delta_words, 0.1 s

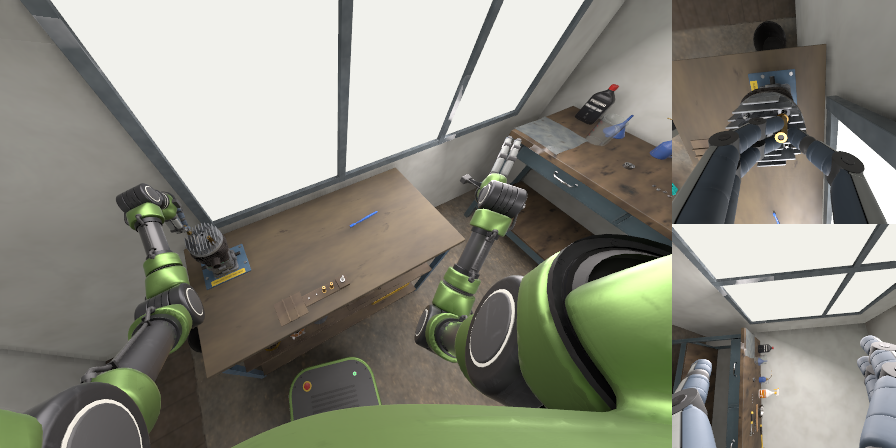R 488 493 561, 46 0 89, 0 -100 0, 126, tips 0 -87 139, 12 86 140, -12 85 140. L -559 724 493, 0 100 0, -29 0 96, 3, tips 0 11 145, 12 -9 146, -12 -9 146. Base. Camera 1029, 0 82 57, 100 0 0

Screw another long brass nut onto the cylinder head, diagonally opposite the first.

R right 0 close 1t500500500i500501499m500500499 L right 1 down 11 away 1 tipaway 0 close 3t500497499i500503499m500501500 B500500500
